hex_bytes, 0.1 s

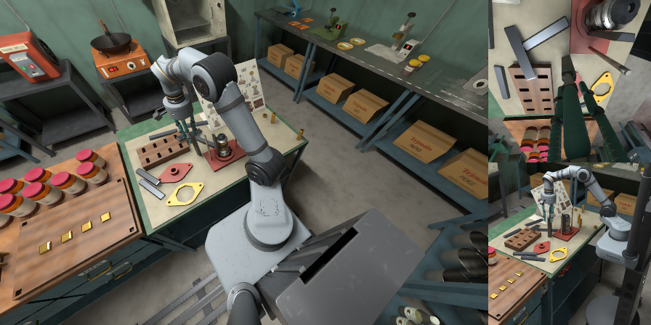R -257 572 530, -2 100 -2, 98 2 -21, 42. Base. Camera 745, 0 83 55, 100 0 0

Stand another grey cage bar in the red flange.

8177F08057F87FF96FB1E800800800
